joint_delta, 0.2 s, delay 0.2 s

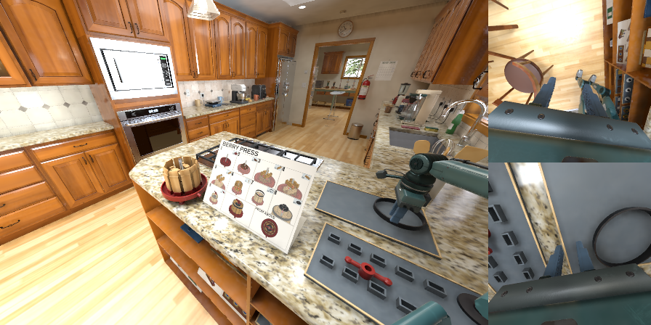R joints 99 90 -109 70 94 -81 -58, 340 -657 89, 1 2 -100, 60 -80 -1, 26. L joints 107 80 -84 105 -81 112 -145, 377 424 270, -1 1 -100, 15 -99 -2, 52. Torso joints 485. Base. Camera 116 -29 525, 83 -28 -48, -31 -95 0

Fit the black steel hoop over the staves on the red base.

R470420403281622573339500 L482501517502497500500500 T502
